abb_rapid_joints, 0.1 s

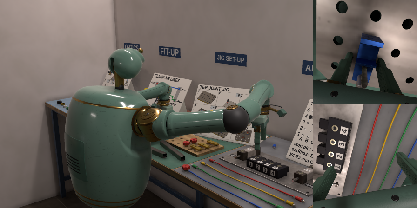R joints 127 69 -108 96 -121 119 -131, 480 -424 172, 0 -1 -100, -89 -45 1, 110. L joints 77 44 -58 84 119 -129 -102, 563 307 56, 0 0 -100, 4 100 0, 43. Torso joints 271. Base. Camera -697 -1320 707, 58 78 -25, 80 -60 -4
T_ROB_R: MoveAbsJ [127.2,69.1,-107.8,96.2,-120.6,119.2,-131.0], vmax, fine, tool0;
T_ROB_R: g_MoveTo 110.0;
T_ROB_L: MoveAbsJ [77.3,44.2,-58.1,84.5,118.8,-129.5,-102.1], vmax, fine, tool0;
T_ROB_L: g_MoveTo 42.8;
Set_torso [270.8];
Set_base [0.0,0.0,0.0];

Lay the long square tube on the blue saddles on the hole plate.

T_ROB_L: MoveAbsJ [78.9,44.4,-58.7,84.5,120.6,-130.7,-101.0], vmax, fine, tool0;
